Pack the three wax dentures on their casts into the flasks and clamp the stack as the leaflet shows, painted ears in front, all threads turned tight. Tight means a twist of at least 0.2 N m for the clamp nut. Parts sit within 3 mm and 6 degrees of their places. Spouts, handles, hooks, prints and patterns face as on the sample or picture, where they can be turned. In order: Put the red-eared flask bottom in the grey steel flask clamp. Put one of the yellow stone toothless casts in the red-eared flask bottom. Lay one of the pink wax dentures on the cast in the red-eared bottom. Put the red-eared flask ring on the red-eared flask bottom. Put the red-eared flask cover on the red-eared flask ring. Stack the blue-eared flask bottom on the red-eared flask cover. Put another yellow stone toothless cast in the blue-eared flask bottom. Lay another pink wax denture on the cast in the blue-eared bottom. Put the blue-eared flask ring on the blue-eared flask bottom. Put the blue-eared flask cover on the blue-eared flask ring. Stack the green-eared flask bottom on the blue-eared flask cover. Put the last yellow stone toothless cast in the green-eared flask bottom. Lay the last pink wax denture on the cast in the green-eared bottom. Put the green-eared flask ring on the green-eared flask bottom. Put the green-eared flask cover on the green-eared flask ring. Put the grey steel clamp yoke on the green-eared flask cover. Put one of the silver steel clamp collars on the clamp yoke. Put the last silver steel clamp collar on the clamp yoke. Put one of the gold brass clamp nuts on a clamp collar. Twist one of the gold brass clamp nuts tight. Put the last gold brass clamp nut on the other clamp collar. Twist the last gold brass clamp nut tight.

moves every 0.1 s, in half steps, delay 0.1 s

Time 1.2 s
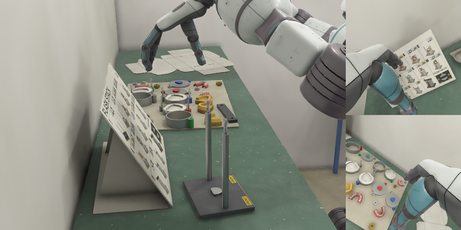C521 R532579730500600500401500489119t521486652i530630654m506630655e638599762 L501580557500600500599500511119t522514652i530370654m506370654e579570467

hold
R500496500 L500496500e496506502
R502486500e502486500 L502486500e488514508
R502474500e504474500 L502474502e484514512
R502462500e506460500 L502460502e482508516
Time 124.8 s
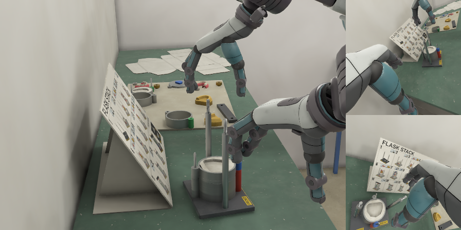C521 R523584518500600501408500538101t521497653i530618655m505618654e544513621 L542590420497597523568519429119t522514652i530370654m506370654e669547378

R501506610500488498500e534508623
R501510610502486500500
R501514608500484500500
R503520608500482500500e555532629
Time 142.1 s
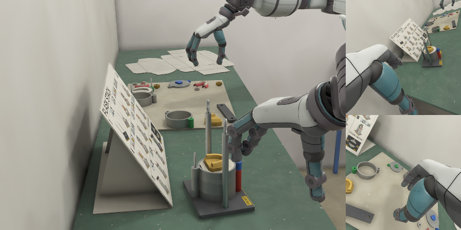C521 R530610675497600500401497490067t521514653i530601655m505601654e661566722 L541590420497597523568519429119t522514652i530370654m506370654e669547378

R503524612502488500500e532518495
R503524612502490500500
R503522612502492502500
R505524612502492502500e512508497
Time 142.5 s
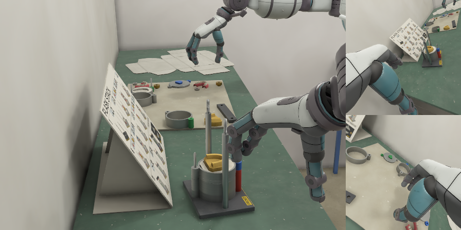C521 R531615699497600499402497482067t521514653i530601655m505601654e669570721 L541590420497597523568519429119t522514652i530370654m506370654e669547378

R505526612500492500500e504510498
R505530610500494500500e496504500
R504540602502496500500e494500501
R503548588e492502501
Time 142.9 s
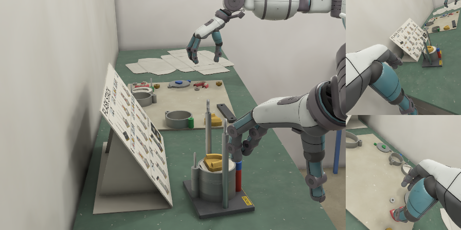C521 R532622723496600499403496477067t521514653i530601655m505601654e670571721 L541590420497597523568519429119t522514652i530370654m506370654e669547378

R500542562
R503544530
R501526508
hold
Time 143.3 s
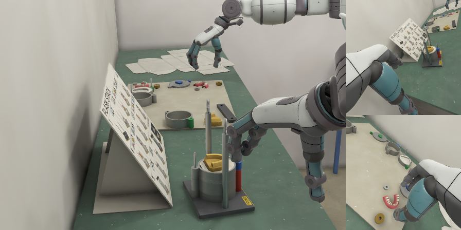C521 R532631734496600499403496476067t521514653i530601655m505601654e669571721 L541590420497597522568519429119t522514652i530370654m506370654e669547378

hold
hold
hold
Rt500499500i499502500
Rt500493501i498509501m500488497
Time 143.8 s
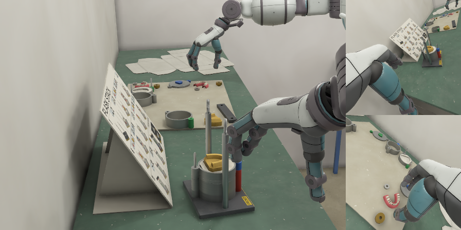C521 R532631734496600500403496476067t521514653i530601655m505601654e669571721 L541590420497597523568519429119t522514652i530370654m506370654e669547378

Rt500484501i495518501m501464476
Rt500478499i493523498m502458454
Rt500480498i494514498m503472449
Ri496509498m502489467
